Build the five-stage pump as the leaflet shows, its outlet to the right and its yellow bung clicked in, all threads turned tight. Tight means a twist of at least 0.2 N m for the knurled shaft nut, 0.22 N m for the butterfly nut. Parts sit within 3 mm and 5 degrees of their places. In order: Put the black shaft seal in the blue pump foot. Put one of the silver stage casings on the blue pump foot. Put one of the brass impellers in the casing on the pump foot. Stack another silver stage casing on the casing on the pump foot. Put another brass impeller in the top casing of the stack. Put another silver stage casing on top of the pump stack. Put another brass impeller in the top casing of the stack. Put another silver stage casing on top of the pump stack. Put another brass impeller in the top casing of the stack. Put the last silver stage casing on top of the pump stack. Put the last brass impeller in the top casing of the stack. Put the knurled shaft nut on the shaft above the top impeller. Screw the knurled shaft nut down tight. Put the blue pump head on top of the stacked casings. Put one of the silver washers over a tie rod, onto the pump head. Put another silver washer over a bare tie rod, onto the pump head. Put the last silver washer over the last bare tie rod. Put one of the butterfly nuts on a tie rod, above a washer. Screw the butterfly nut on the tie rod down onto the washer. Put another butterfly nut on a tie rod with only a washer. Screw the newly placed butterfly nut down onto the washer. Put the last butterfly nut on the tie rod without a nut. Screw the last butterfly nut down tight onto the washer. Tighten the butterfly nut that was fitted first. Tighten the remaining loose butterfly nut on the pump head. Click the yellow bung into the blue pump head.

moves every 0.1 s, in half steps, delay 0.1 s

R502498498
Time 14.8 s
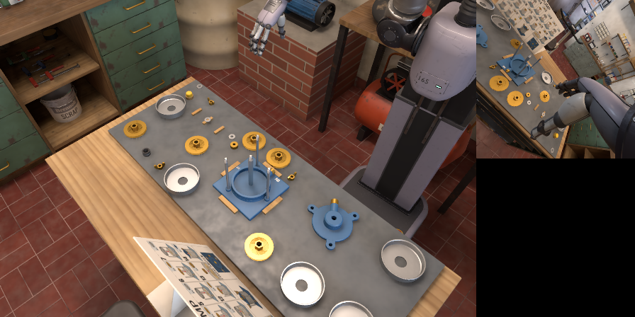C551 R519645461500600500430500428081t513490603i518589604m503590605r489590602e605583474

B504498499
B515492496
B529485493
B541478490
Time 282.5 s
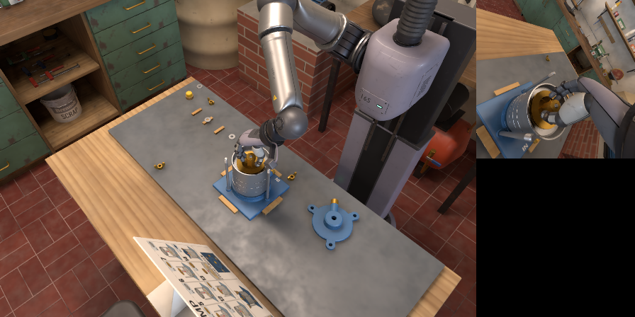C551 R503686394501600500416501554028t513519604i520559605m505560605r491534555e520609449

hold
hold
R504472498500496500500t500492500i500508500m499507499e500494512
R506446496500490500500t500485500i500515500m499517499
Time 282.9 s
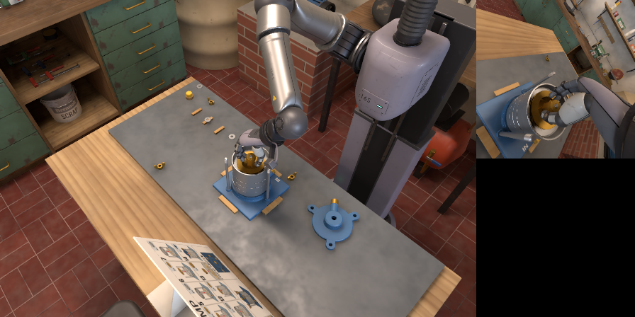C551 R503686394501600500416501554028t513519604i520559605m505560605r491534555e519610450

R522420490500478500500i500514500
R544410480500466500500m500509500
R574418466500456502500m501501500e530464510
R596434452500452502500e534468492
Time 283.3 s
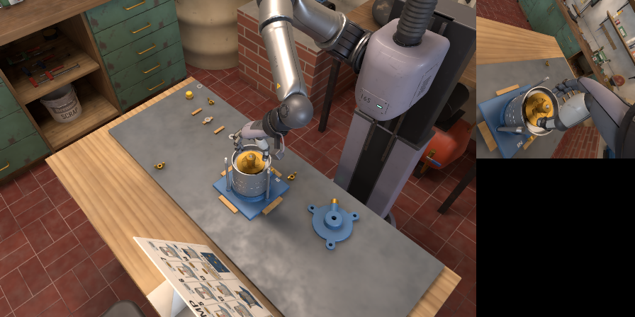C551 R507674392501600500410501544058t512505604i520574605m505576605r491534555e522605453

R610464444500450502500e534478474
R614492442500448500500e532486462
R614524444500448500500e528496452
R610548446500448500500e524506444
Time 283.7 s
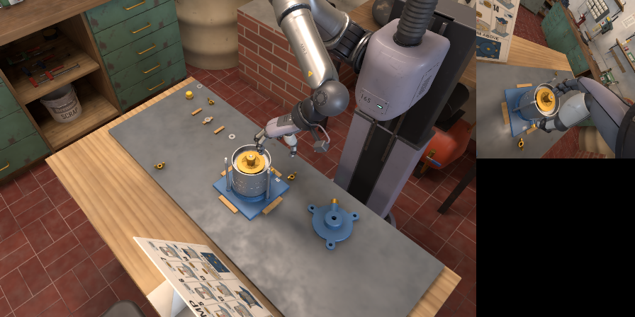C551 R521669385500600500402500521058t512504604i520575605m506575605r491534555e526602450

R604570450500448500500
R600582452500448498500
R596594452500448498500
R592600454500450498500e524538424
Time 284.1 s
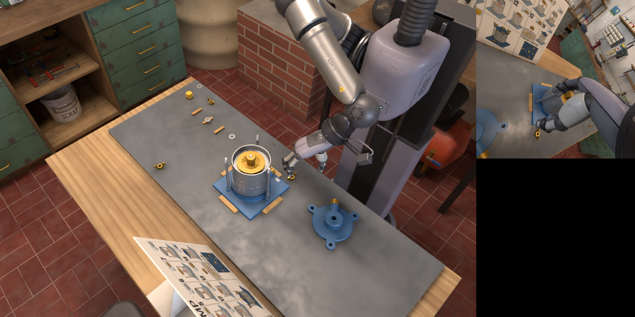C551 R537678377500600500400500493058t512504604i520575605m506575605r491534555e530604440

R588604456498450500500e524546424
R584604460498452500500e526550426
R572594466498458500500e526548436
R560576474500466498500
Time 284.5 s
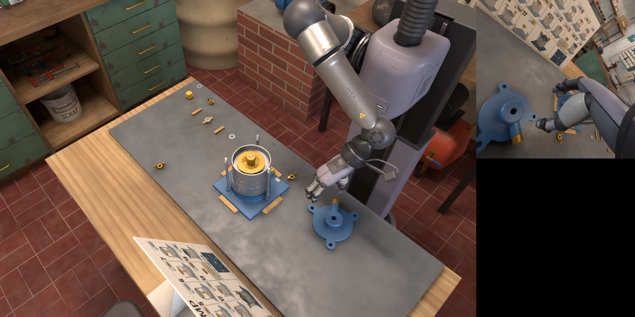C551 R553696369499600500407500463058t512504604i520575605m506575605r491534555e535612426

R538550484500478498500
hold
hold
hold
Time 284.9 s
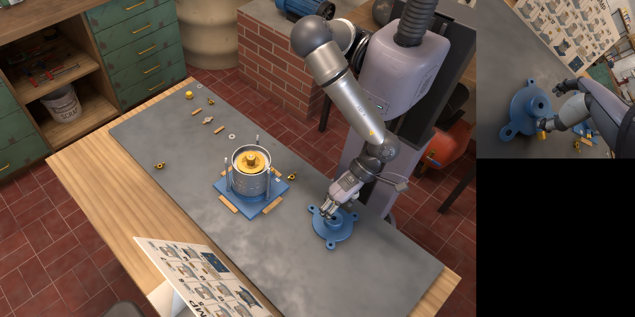C551 R559704366500600500412500452058t512504604i520575605m506575605r491534555e537615422

R502500500
hold
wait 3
R496518498
R492536496500500502500
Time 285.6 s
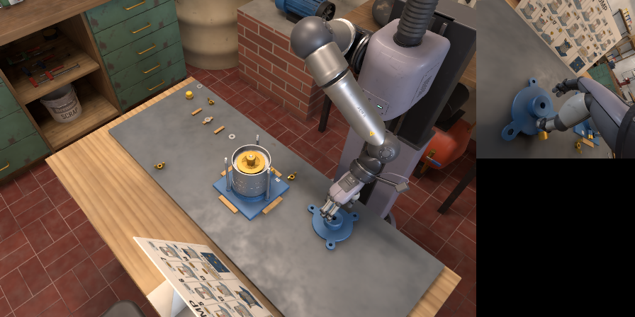C551 R559705366500600500412500452058t512504604i520575605m506575605r491534555e537616421

R490548494
R492548496
R496544498
R498538500
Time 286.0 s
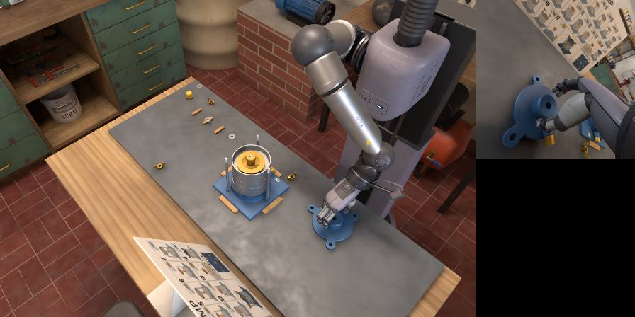C551 R557711365500600500412500452058t512504604i520575605m506575605r491534555e538619419

R500526500
hold
hold
hold
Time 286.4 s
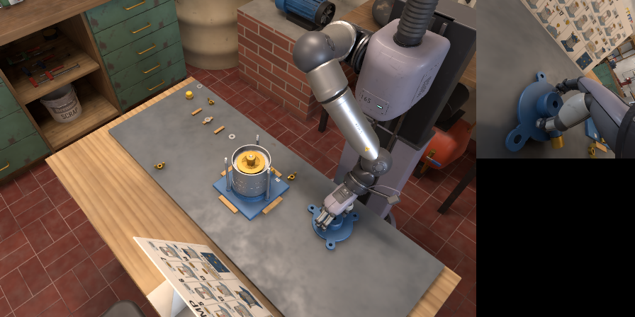C551 R557715365500600500412500452058t512504604i520575605m506575605r491534555e539621417

hold
Rt500507500i500494500m500495500
hold
Ri500494500m500495500
Rt500505500i500495500m500495500
Rt500500501i500495500m500495500
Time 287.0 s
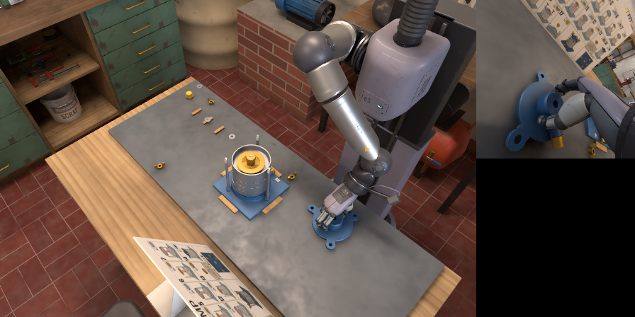C551 R557715365500600500412500452047t513510604i520569605m506570605r491534555e539622417

Rt500499500i500495500m500495500
Rt500506500i500498500m500498500
Rt502522496i499492499m499492498r500500498
R502500502t503536490i499485497m499486496
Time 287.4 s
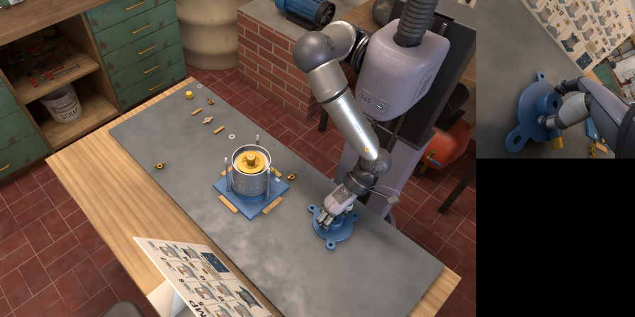C551 R557715365500600500412500452044t512509605i520565605m506566605r491534555e539622417

Rt504538487i498482496m499483495r500500497
Rt504538486i498480495m500481494
Rm500480494r500500498
Ri498479495r500500498
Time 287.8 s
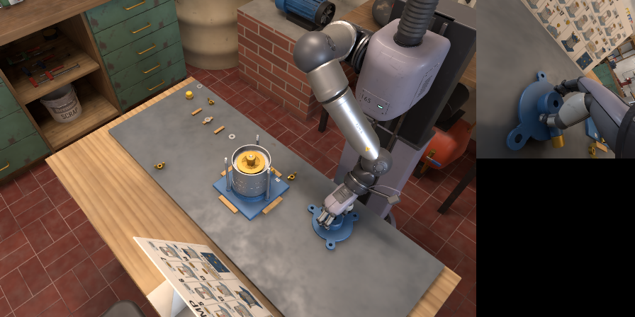C551 R557716365500600500412500452039t513513604i521565605m505566605r491534552e539622417

Rr500500498
hold
Rt504538486i497480495m500481494r500501498
hold
R500498500
R500496500r500501498
R500490500
R500486500e492496506
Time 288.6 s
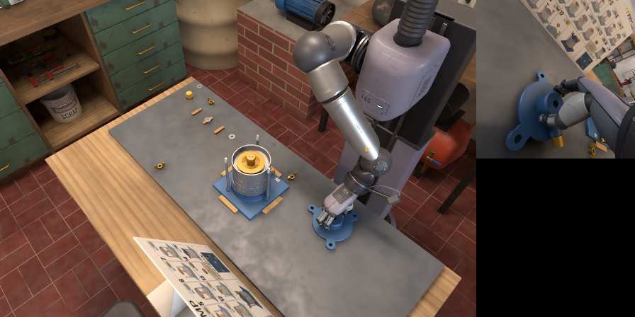C551 R557715365500600500412500452039t513513604i521564605m504565605r491535548e539622417

R500474500
R502456500500498500500
R502430502500490500500
R502404502500480502500
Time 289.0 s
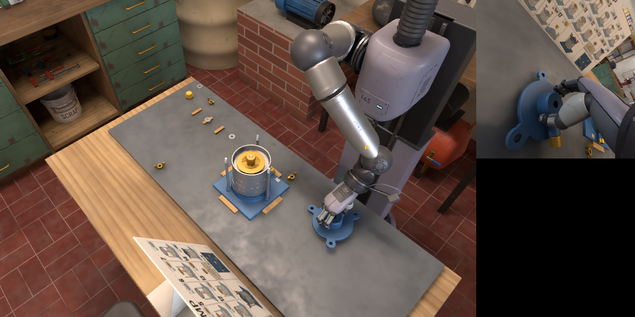C551 R557712365500600500413500451039t513513604i521564605m504566605r491535547e538621418

R498374504500472502500e476434568
R494358506502464502500
R486350510502460502500
R478350518502456502500
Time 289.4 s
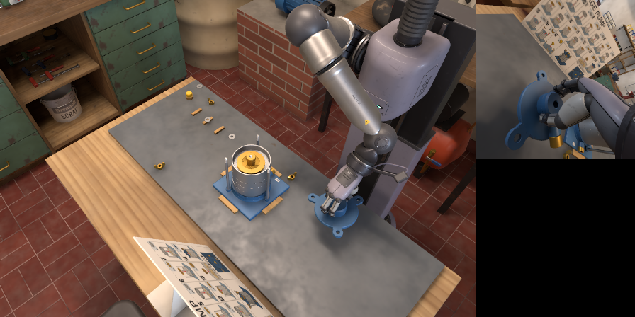C551 R556695365499600501421500439039t513513604i521564605m504565605r491535547e535611427

R466358526502456502500e450460616
R448368536502454502500
R428392548502454502500
R406420558500456502500
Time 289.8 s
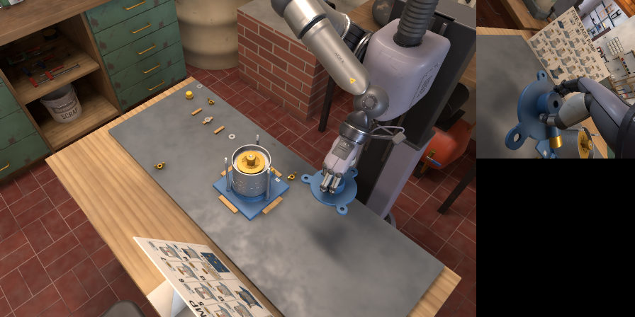C551 R550674369498600502438500422039t513513604i521564605m504565605r491535547e528604444

R392452566500456504500
R384478572500458504500e434560636
R382498572502460504500e440576630
R382512574502460504500e450584624
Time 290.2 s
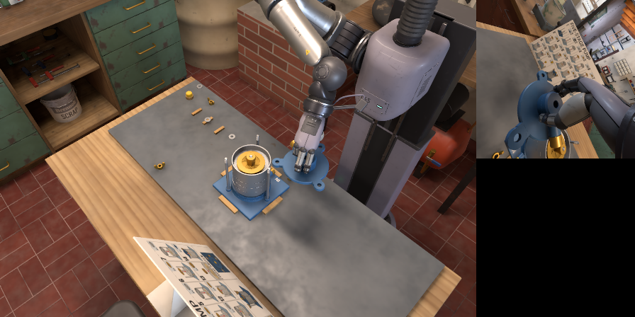C551 R533667379496600501458499409039t513513604i521564605m504565605r491535547e517608466

R384522572502460504500
R386528570500462504500
R398530564500464504500
R416526554500470504500
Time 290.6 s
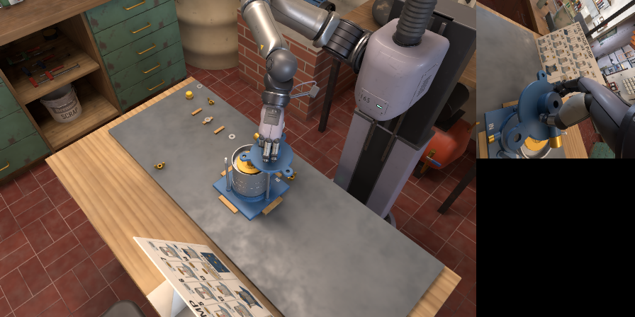C551 R514671390495600500478499402039t513513604i521564605m504565605r491535547e510621485

R442518538500478502500
R470506522
hold
hold
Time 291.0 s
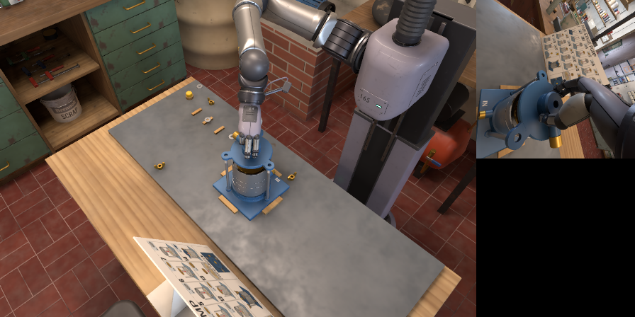C551 R504675396494600500490499401039t513513604i521564605m504565605r491535547e509629494

hold
hold
Ri496479495m501481493r500501500
hold
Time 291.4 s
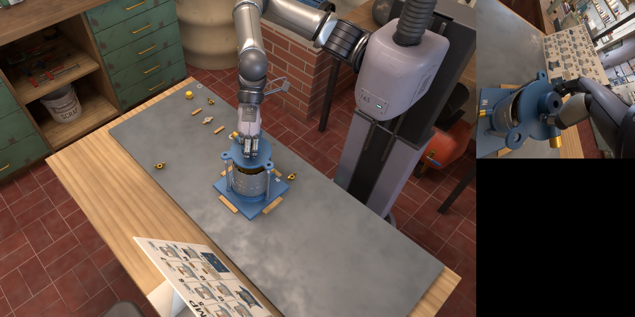C551 R504675397494600500490499400039t513513604i521564605m504565605r491535547e509630494

hold
hold
hold
hold
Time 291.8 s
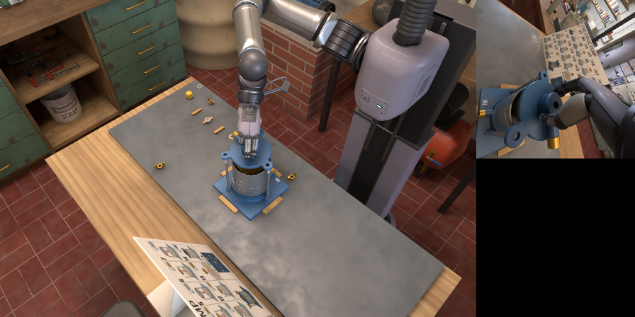C551 R504675397494600500490499401039t513513604i519564606m506565605r491536547e509630494

R506490500
hold
Rt502538486i498480494
hold
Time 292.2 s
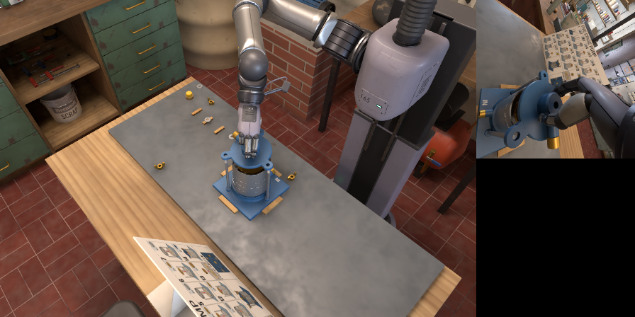C551 R504675397494600500490499401039t513513604i519564606m506565605r491536547e509629494

hold
R506492500500496506500
R508492500500492510500
R510494500500490514500
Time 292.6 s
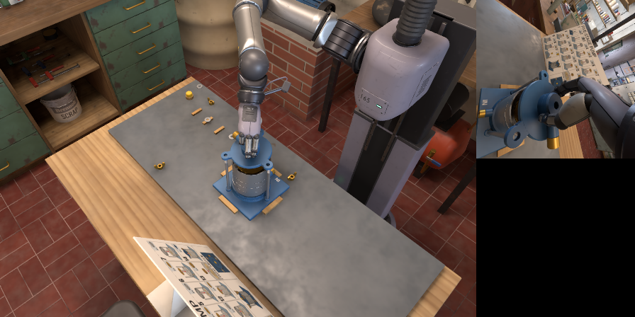C551 R504675397492600500492499400039t513513604i519564605m506565605r491536547e509629494

R508494500500490514500
hold
R506492500500496506500
hold
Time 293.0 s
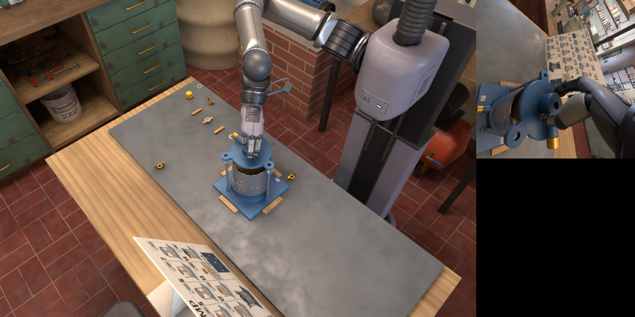C551 R504676396486599499496498400039t513513604i519564605m506565605r491536547e509629494

hold
hold
Rt501538486i499480495
hold
hold
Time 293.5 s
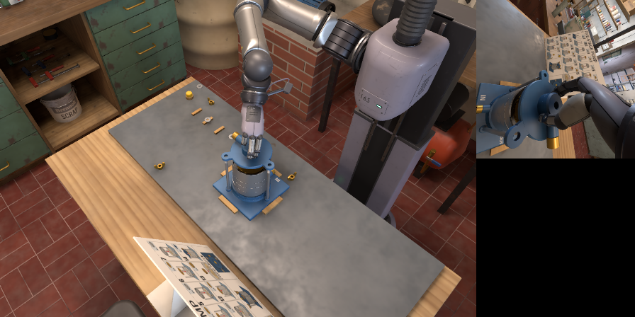C551 R504676396486599499496498400039t513513604i519564605m506565605r491536547e509629494

R504496502500500506500
R506502502500500510500
R506508502
R504510502
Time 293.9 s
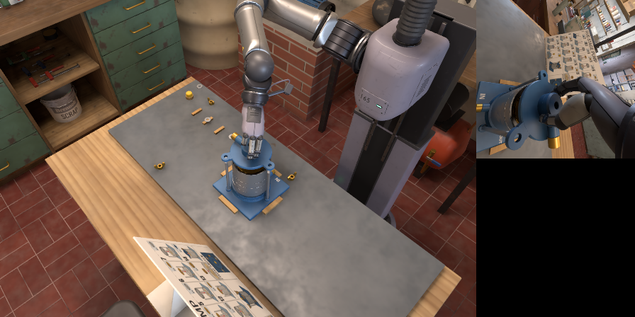C551 R504677397483599499496498400039t512513604i520564605m506566605r491536547e509629495

R504508500
hold
hold
R506492500
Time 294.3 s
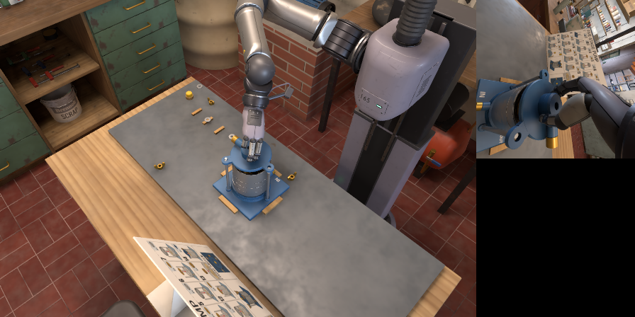C551 R504679397482598499496498400039t512513604i520564605m506565605r491536547e509630494

hold
hold
hold
R504502502
R504512502
